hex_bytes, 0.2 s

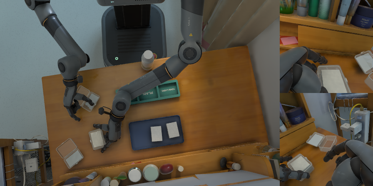R -249 1375 140, 58 66 -48, -70 9 -71, 48, tips 17 2 124, 28 90 125, 6 44 75, -13 40 66. L -179 1421 20, -68 69 -23, -38 -7 92, 71, tips 17 13 122, 29 -105 124, 6 -44 75, -13 -40 67. Base. Camera 1449, 0 99 16, 100 0 0

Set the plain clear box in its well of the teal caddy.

8008008008008008007FF80080080080080080080080080080080080080080080080080080047E7FE7EB8077F981B803800800800800800800800800800
